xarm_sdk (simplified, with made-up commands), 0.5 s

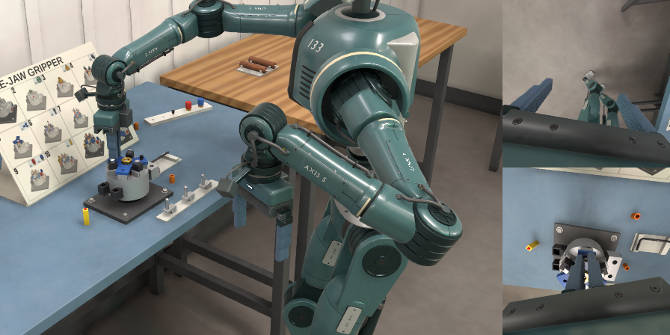R 566 -93 122, 0 0 -100, -23 -97 0, 8. L 232 420 238, -1 -1 -100, 58 -82 0, 110. Base. Camera 273 1456 945, -2 -87 -48, -100 1 3
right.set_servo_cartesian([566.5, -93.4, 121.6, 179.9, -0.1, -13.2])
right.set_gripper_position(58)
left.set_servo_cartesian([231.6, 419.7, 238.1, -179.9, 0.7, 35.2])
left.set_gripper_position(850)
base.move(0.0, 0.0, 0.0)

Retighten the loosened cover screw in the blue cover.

right.set_servo_cartesian([566.5, -93.1, 121.7, 179.9, -0.1, -8.2])
right.set_gripper_position(0)
left.set_servo_cartesian([231.6, 419.8, 238.0, -179.9, 0.7, 35.2])
base.move(0.1, 0.0, 0.0)
